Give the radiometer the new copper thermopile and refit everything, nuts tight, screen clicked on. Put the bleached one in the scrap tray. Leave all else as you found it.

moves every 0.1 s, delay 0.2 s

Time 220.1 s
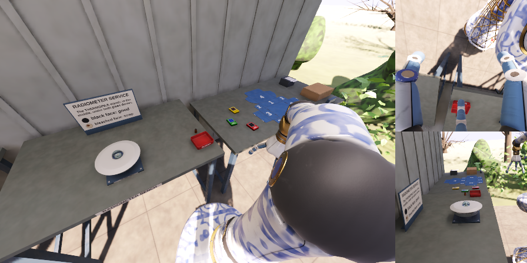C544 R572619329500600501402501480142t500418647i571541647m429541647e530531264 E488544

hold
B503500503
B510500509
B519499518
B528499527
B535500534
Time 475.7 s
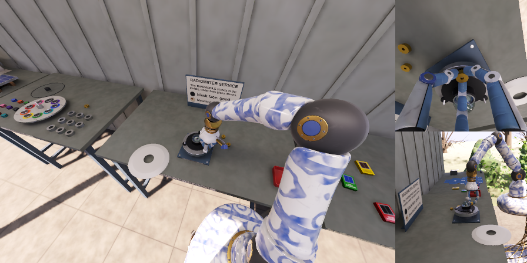C548 R511645357492599509400493495017t500486645i516504646m487511646e554542292 E517548

R498498502496557505500i464491475m528477476
R499498502496557505500
R499498502496557505500
R499498503496556505500i464492475
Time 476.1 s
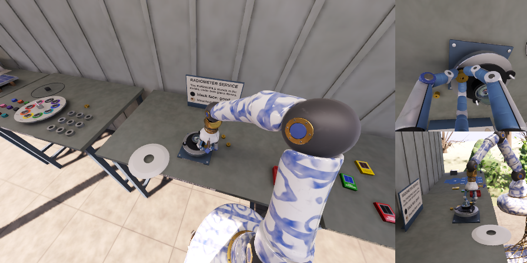C548 R511645356492599509431488572016t500486645i516504646m486511646e548540290 E517548

R499498503497547504500
R500498503498537504500i464493475m528477477
R501498503498532503500
R501498503498532503500
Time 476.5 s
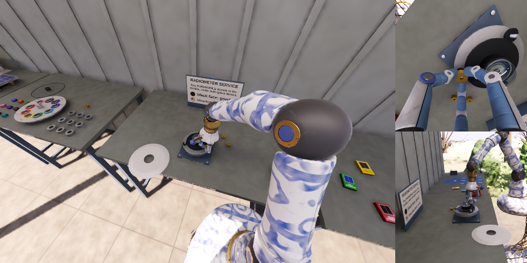C548 R511645356493599508500492600016t500485645i515505646m485509646e543539288 E517548

R501498502498532503500
R502498502498531503500i466492476m531481477
R502499501498531503500
R502499501498532503500
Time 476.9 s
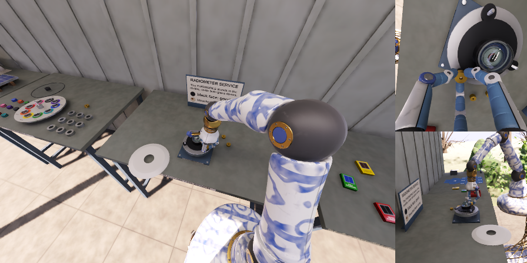C548 R511644357492599508546496589017t500484646i513507646m483507646e541539287 E517548

R502498501498532503500
R502498501498532503500
R502499500498532503500
R502499500499530503500
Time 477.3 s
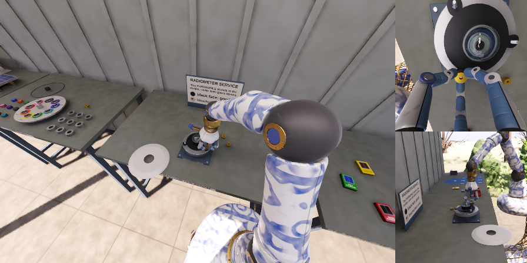C548 R511644357492599508582502558017t500484646i514507646m484508646e539539287 E517548

R501498501499523502500
R501498501499515501500
R500500500500498500500i464496476m527476477
hold
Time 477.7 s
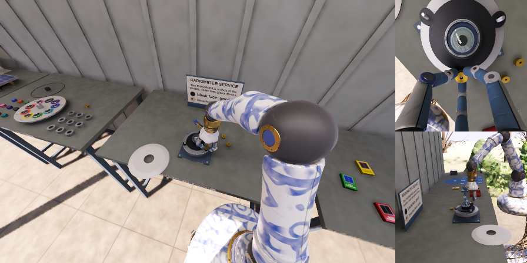C548 R511644357492599508597506523017t500485646i515504646m486511646e537539286 E517548

Ri463496476m527474477
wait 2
Rt501518490i468496481m525480482
Rt500507497i488497495m509491495
Rt500499500i501500500m500500501
